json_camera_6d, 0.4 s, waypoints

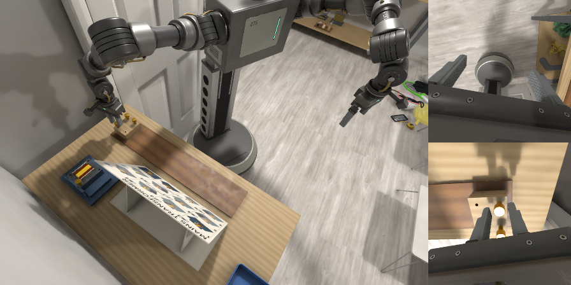R -429 -90 1025, -6 57 82, -91 -37 18, 31. L 516 -95 866, -7 57 82, -84 42 -36, 110. Base. Camera 901, 7 -57 -82
{"right": {"position": [-0.429, -0.090, 1.025], "rotation": [-0.407, 0.735, -0.543, -0.911, -0.368, 0.185], "gripper": 0.031}, "left": {"position": [0.516, -0.095, 0.866], "rotation": [0.545, 0.709, -0.448, -0.836, 0.417, -0.357], "gripper": 0.110}, "base": [0.000, 0.000, 0.000]}

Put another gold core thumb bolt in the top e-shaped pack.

{"right": {"position": [-0.429, -0.087, 1.028], "rotation": [-0.407, 0.734, -0.544, -0.911, -0.368, 0.184], "gripper": 0.000}, "left": {"position": [0.517, -0.095, 0.866], "rotation": [0.545, 0.709, -0.448, -0.836, 0.416, -0.357], "gripper": 0.110}, "base": [0.000, 0.000, 0.001]}
